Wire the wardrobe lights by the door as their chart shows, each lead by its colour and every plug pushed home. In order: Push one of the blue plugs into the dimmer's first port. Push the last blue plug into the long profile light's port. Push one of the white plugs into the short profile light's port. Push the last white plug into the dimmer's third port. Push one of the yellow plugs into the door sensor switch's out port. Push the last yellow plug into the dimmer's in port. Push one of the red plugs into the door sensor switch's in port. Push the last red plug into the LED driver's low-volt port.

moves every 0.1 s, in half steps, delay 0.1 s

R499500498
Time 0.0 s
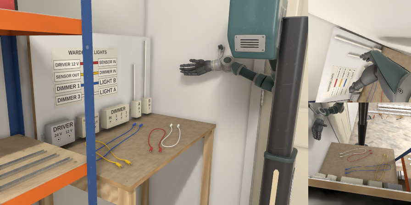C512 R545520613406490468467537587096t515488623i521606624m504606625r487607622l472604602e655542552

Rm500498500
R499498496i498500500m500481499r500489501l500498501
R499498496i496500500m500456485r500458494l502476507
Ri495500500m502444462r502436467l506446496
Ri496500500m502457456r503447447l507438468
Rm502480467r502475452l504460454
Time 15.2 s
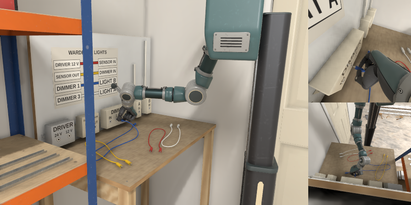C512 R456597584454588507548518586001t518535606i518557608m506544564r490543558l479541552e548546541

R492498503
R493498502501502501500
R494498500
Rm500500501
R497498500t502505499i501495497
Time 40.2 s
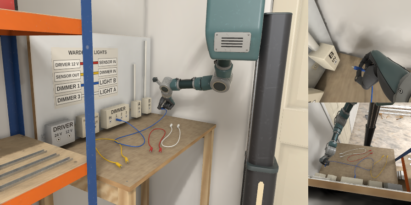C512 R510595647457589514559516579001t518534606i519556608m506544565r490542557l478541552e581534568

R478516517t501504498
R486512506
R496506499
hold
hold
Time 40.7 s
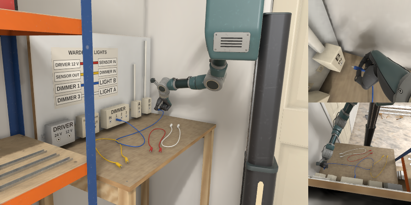C512 R507597649456589512558517580001t518534606i519556608m506544565r490542558l478541553e576533569

R490498507501496501500
R478496514501492501500
R473496516
R476496513
R483498509
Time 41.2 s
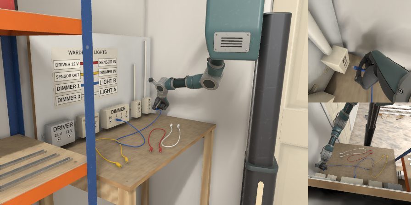C512 R502597652455589511555517582001t518534606i519556608m506544565r490542558l478541553e570532571

R487496507
R490498504
R490498504
R490498502
R493498499500502500500
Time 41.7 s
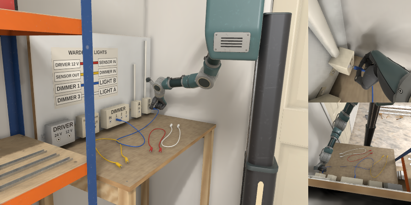C512 R499597654456589511555517581001t518534606i519556608m506544565r490542558l478541553e566531571

hold
R496496499t501505498i501495497r500500499l501500499
Rt501506498m500500499
Ri501494497r500501498
Rt502507497i501493497m500501498l500501499
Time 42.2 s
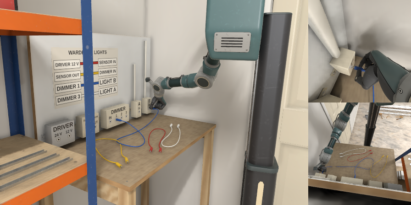C512 R499597655456589512556517581001t518535606i519556607m506545564r490542557l479541552e565531571

Rt503513494i502488493m501500500r500501500
R497498497501502501500t504522487i504481486m500500501r500500501l500500501
R496498499t505527481i506476480m500500501l500499501
R492496500500504500500r500500499
R487496502500506500500t505527480i506475479m500500499l500500499
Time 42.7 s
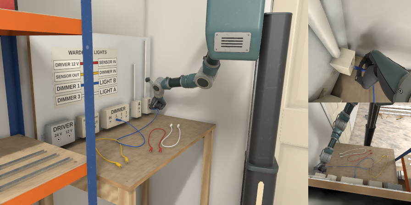C512 R498597654456589513557517580000t518536606i519556608m506545564r490543557l478541552e564531571

R482496505500508500500
R479498507500510500500t505527481
R476496510501510501500
R476494510501508501500
hold
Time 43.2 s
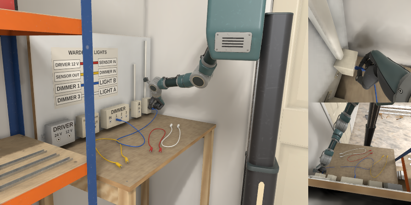C512 R496597655457589516564517575000t515537606i519557608m506545563r490543556l478541551e558530571

Rt506526480m500500499
hold
hold
R494496500500494503500
R501496496500488503500
R504496496500490500500
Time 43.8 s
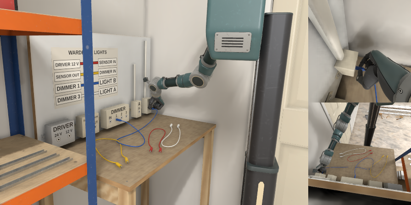C512 R496597656456589515561517578000t515537606i519557608m506545562r490543556l478541551e560531571

R503496494500494500500
hold
hold
R499496496t505520486i505479485
R496496499t501508496i501492496
Rt500499500i500500501
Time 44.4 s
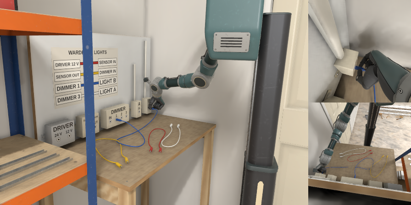C512 R496597656456589513559517579000t516537606i519556608m506545562r490543556l478541551e561531571

Rt500499500i500501500
R499498499t500498500i500502500
R501496499t501498499i500502499
R508486491501500499500t501494500i500505499m500500502r500499501l500499501
R517472488t501493500i499508499m500499506r500500503l501498503
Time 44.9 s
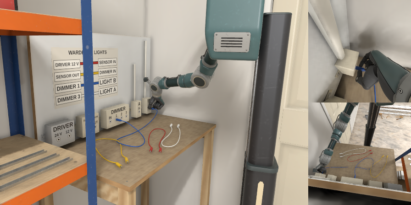C512 R496596655456589513559517579005t516533605i518560608m506545563r490543556l478541551e562531571

R529462481t501495501i499506500m500499508r500499504l501498505e548500505
R536460477i499503500m500499507r500500505
R539466474m500500506r500498505
R534474477i500499500r500500503l500500502
R520486486r500500502
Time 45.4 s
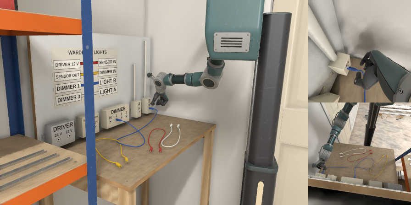C512 R504588651456589514559516579012t517528606i517566608m506543572r490541562l479539556e576532571

R507494493m500500501r500500502l500500502
hold
Rl501500502
R503498494500502500500r500499501
R508496474501512499500r500499501
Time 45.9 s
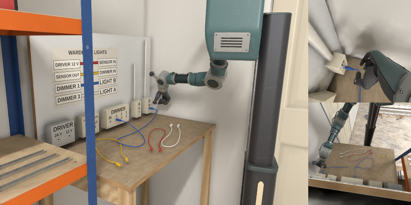C512 R505587650456589514559517579011t517528606i517565608m507543574r490541565l479539559e577532571

R516496452504526499500
R522498426506540497500
R527498409506550497500e495534453
R529498395506558494500e486538445
R532498386507564493500e474540438
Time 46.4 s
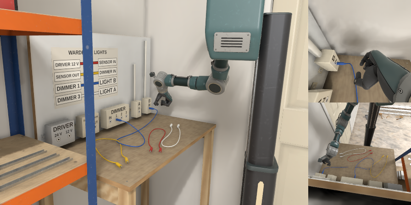C512 R511587635465589530581512558011t517528606i517565608m507543574r490540566l479539559e577540560

R532500384506568491500
R531504385506568491500e445542413
R529508389503566491500e433542396
R528512393503562491500e428532391
R525520408501554490500e428520394
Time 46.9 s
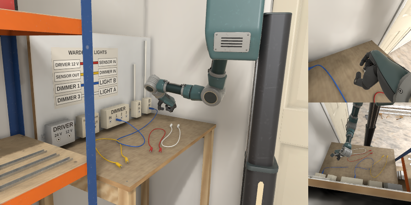C512 R520588607494589546600505504011t517528606i517565608m507543574r490540566l479539559e564550536

R522528426500544492500e432510406
R515538453500528494500e455502443
R507540479
R503526494500504500500
hold
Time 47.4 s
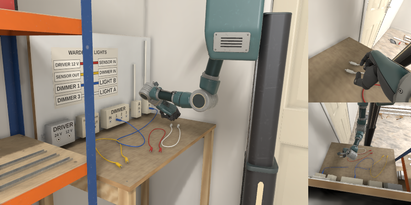C512 R524596593511588546597500477011t517528606i517565608m507543574r490540566l479539559e555551523

hold
hold
R504510510
R507522524
R510532532
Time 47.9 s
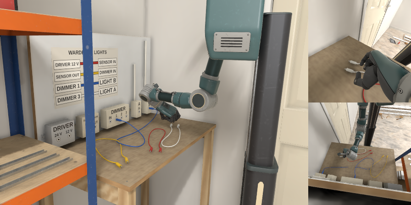C512 R525599596511588545597500476011t517528606i517565608m507543574r490540566l479539559e554551525

R509536531
R506538523
R503534511
R501528501
R503518497
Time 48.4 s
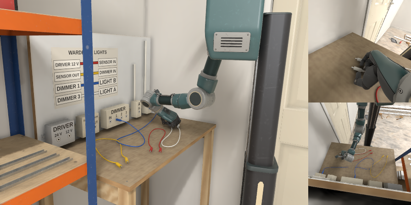C512 R526608601511588545597500476011t517528606i518565607m507543574r490540566l479539559e552550529

R503510497
hold
Rt500500501
Ri500501501
Rt500502501i500498501
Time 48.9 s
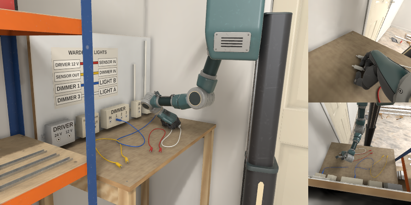C512 R526608601511588546597500476011t518528606i518565607m507543574r490540566l479539559e552550529

Rt500505501i500496501
hold
Ri500496500
Ri500496501
Rt499502500i500496501
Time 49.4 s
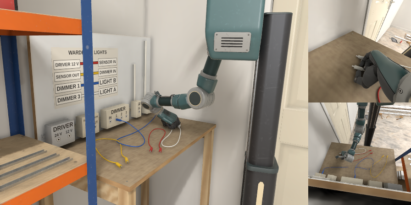C512 R526608601511588546597500476004t519533606i518561607m507543574r490540566l479539559e552550529

Rt499502500i500496501
Rt499503500i500496501
Rt499500500i500498500
Rt499501499i500498499
Rt500503498i501496498m500500497r500500497l500500498
hold
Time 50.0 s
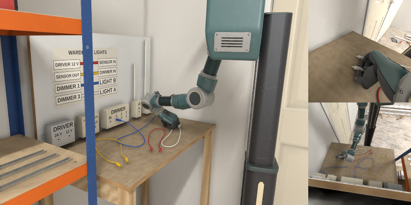C512 R526608601511588546597500476001t518534606i519558607m507543574r490540566l479539559e552550529

Rm500500497r500500497l501500497
Rm500500497r500500497
Rm500500497r500500497l501500498
Rm500500497r500500497l500500498
R500502497t499504499i500496499m500500497r500500497l500500498
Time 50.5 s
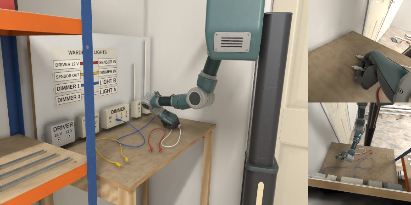C512 R526608601511588546597500476001t519535605i519557606m507543568r491540560l479539555e552550529

R501488496t500507498i501494498m500500497l500500498
R501470496t500507497m500500497r500501498l500501498
R500448500501496501500t500506497l500501498
R494436503501490501500t500504498i500496498m500501498r499501498
R480438512500472503500t500503499i500497499r499501499l500501499
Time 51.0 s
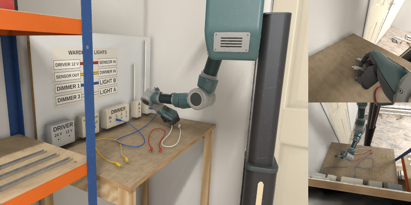C512 R525598602508588546598501482000t518535606i519557607m507544564r490541557l479540552e554551527

R466448523500456506500m500501500r499502499e531504516
R458464532499444507500e539502523
R455478535497440509500m500500501r500501501e540500525
R454490536496440510500l500500501e542498532
R454496536496438510500t500504498i501496498e545494543
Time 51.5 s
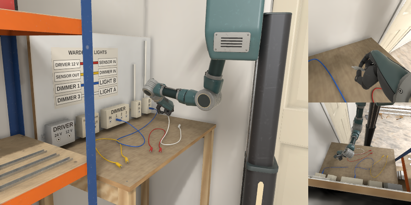C512 R512592611479589540595509531001t518535606i519557608m507544564r490542558l478541552e563551533

R452500538496438507500t500505498i501495498m500500499r500500499l500501500e542490546
R452502538494440506500t500506497i501494497l500501499e533486546
R452504535494444506500t501507497r500501498e523486545
R455506535494450506500t501508496i501493496e515484545
R458512532494458506500m500501499
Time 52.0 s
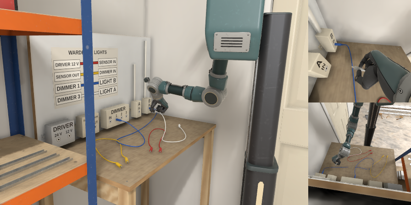C512 R500593619460589521570515570000t518535606i519556608m507544564r490543556l478542552e571548544

R461514529496466504500
R466518520497480503500
R475518515499492501500l501500499
R489512506500498500500t500507497
Rt500504498i501496498
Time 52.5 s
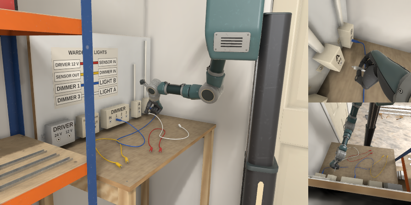C512 R492597624456589512557518580001t518535606i519556608m507545563r490543556l478542551e567545550

R503500497m500499501l500500501
Rr500499501l500499501
R499498499m500499502
R490498507r500499501l501499501
R480498514499502499500
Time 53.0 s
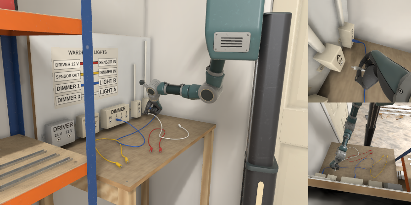C512 R491597625456589512558518580001t518535606i519556608m507544565r490542557l478541552e566545550

R476496516
R476496513
R482498510
R485496507
R490496504
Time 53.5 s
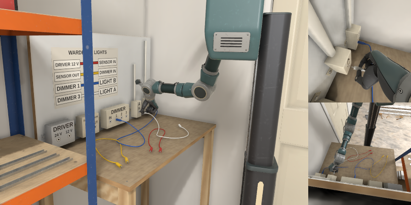C512 R485597629457589512558518579001t518535606i519556608m507544565r490542557l479541552e559543553

R492498503
R493498502
R493498502500502500500
R494498500
hold
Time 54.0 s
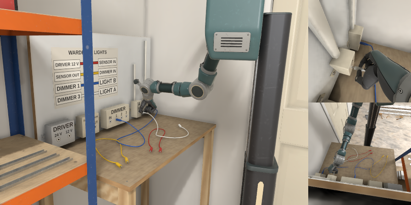C512 R483597630457589512559518579001t517535606i519556608m507544565r490542557l479541552e556542554

Rt502505498i501495498m500500499r500501499
Rt502506497i501494497l500501499
Rt502509496i501491496l500501500
Rt503518490i503484490m500500501r500500501l500500501
R496498499t505526482i506477482m500500501l500500501
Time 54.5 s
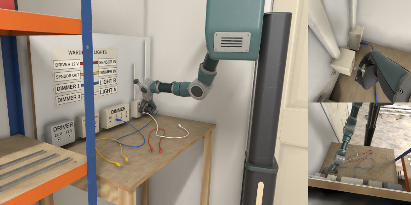C512 R483597630457589512559518579000t517535606i519556608m507544564r490543557l478542552e556542554

R494498500501502501500t505528480i506476479m500501500r499500500
R492498503501504501500i507475479m500501499l500500499
R487496504500504500500r500500498
R483496506500506500500m500500499
R480496509501506501500
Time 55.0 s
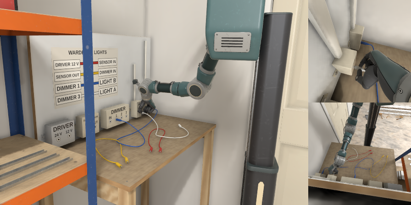C512 R482597630457589514561517577000t516537606i518557608m507545564r490543556l478541552e553542554

R479496507501506501500
R482496507
hold
hold
R494496503500496500500
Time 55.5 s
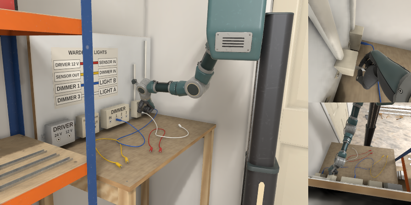C512 R481597631458589515564517575000t515537605i518557608m507545563r490543556l478541551e551541554

R503496497500492500500
R504498496
R504498496500496500500
hold
hold
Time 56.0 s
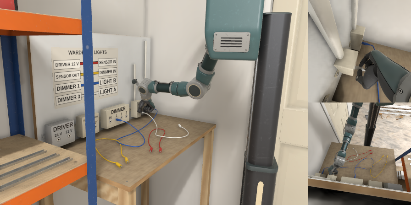C512 R481597631457590513560517578000t516537606i518557608m507545563r490543556l478541551e554542554

R499498499t504520487i505480486
R496498499t501507496i501492496
Rt500499500i500501500
hold
Rt500498500i500502500
R501496496t501498500i500502500
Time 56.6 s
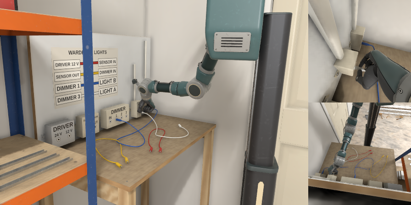C512 R481597631457589513560517578001t516535606i518558609m507545563r490543556l478541551e553541554

R508486491t500494501i499506500m500500502r500499501l500499501
R517474488t501493501i499508499m500499505r500497503l501499504e524504504
R528464483i499506499m500500506r500498506l500499503
R536460477t501498500i500502500m500500506l501499506
R538466475i500499500m500500506r500500503
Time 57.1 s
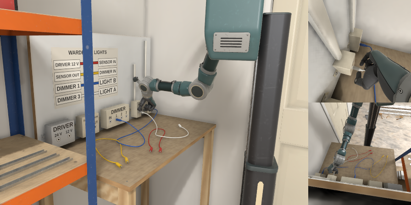C512 R485592628457589513560517578012t516528607i517567608m507544568r490540560l478540555e560543553

R534474477i500499500r500500502l501499504
R520486486m500499503r500500502l500500502
R508494494r500500502
Rr500500502l500500501
Rr500500502
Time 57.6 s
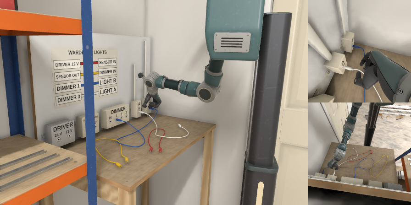C512 R490587625457589513560517578011t517529607i517566608m507544574r490540564l478539559e565545552

R504498496
R520498483503510500500
R539498468504520499500
R557498452506530497500
R571496444507538496500e530518454
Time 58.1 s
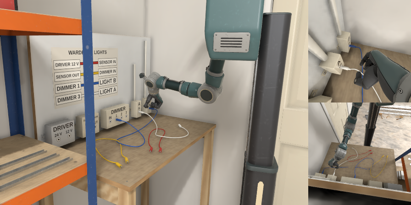C512 R496587621459589519567515572011t517529607i517566608m507544574r490540566l479539560e569547546

R585498435507546496500e533518446
R594498429508550494500e530518437
R596502426508554491500e524516432
R596504426508554491500e519512435
R589508431506550491500e517510439
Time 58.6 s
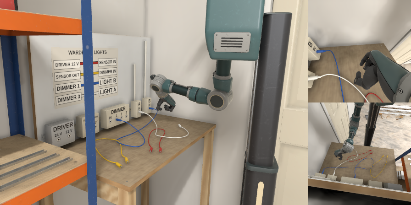C512 R522587603479589541594506534011t517529607i517566608m507544574r490540566l479539560e577552529

R582514438506546491500e513506446
R570522448503540491500e509504456
R555530458501530493500
R532536475501518496500
R513536490
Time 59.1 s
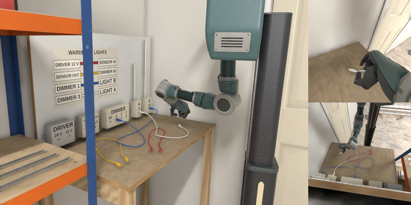C512 R538593592497588547600500505011t517529607i517566608m507544574r490540566l479539560e579553518

R503524497
hold
hold
hold
R500508511500496500500
R500520525500490500500
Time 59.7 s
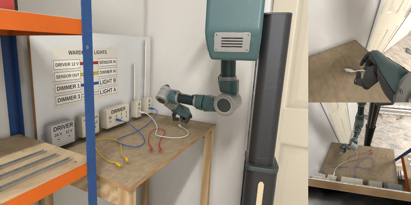C512 R539597592498588547600500504011t517529607i517566608m507544574r490540566l479539560e579553518

R502532535500488500500
R501538534500488500500
R500538525500490500500
R499534513
R500528503
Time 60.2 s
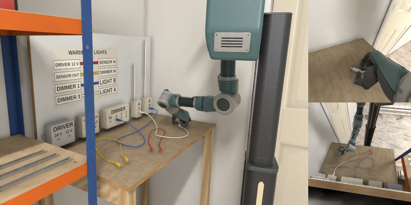C512 R538606600494588546599500514011t517529607i517566608m507544574r490540566l479539560e579552522

R501520499501498501500e503498508
R503510497
R503508497
hold
hold
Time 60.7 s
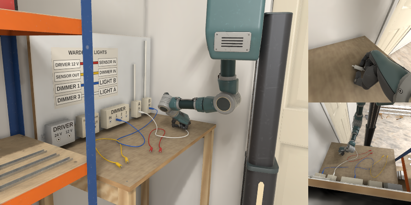C512 R538608600493588547599500515011t518529606i518565607m507544574r490540566l479539560e580552523

Rt500505501i500496501
hold
hold
R500508497i500496500
Ri500496501
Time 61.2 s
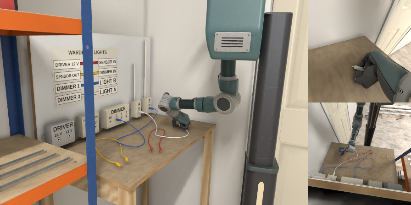C512 R538608600493588547599500515005t518533606i518562607m507543574r490540566l479539560e580552523

Rt499502500i500496501
Rt499502500i500496501
Rt499503500i500496501
Rt499499500i500499500
Rt499502499i500498499m500500499r500500499l500500499
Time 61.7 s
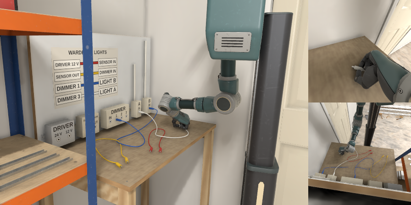C512 R539608600493588547599500514001t518534607i518558608m507543574r490540566l479539560e580552523

Rt500503498i501496498m500500497r500500497l501500497
hold
Rm500500497r500500497
Rm500500497r500500497l501500497
hold
Rt499503499m500500497r500500497
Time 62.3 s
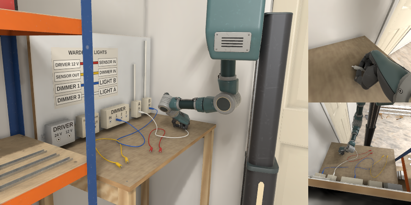C512 R539608600493588547599500515001t519535605i519557606m507544569r490540561l479539555e580552523

Rm500500497l500500498
R500496497t499505498i500495498m500500497r500501498
R500480497t500507498i501494498m500500497l500501498
R497456497500498500500t500507497i501493497r500501498
R489434495501494501500t500505498i501495498m500501498l500501498
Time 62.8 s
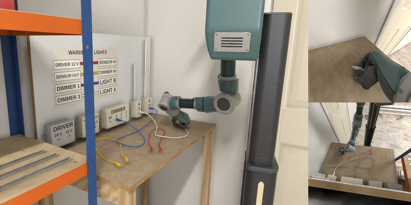C512 R538605600493588546599500515000t518535606i519557607m507544565r491541558l479540553e580552523

R463432492500484503500t500503499i500497499r499501498l500501499
R428442491497470506500e493500518
R398458490494458509500r499502500e482500527
R380474489494452509500m500500501e479496541
R374488489493450507500r500501501e477492556
